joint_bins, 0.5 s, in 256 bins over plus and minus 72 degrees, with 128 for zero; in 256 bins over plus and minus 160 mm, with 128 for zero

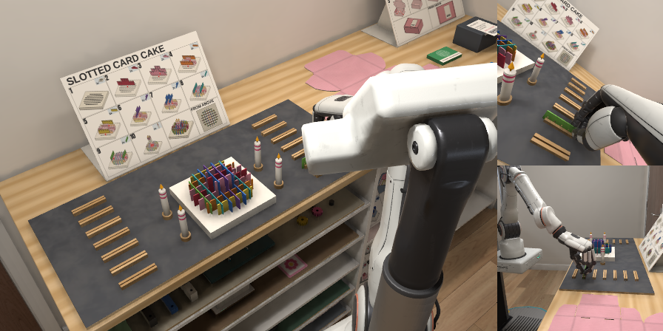R joints 38 17 107 45 40 -95, 616 -276 51, 11 0 -99, 99 9 11, 0, tips 21 56 176, 33 74 178, 9 75 178, -14 57 91, -31 56 82. Torso joints 440. Base. Camera -227 401 914, 67 -34 -66, -49 -87 -4

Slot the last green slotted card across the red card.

129 124 119 112 148 128 0 128 131 126 127 125 127 127 125 127 128 129 123 128 129 124 128 128 128 128
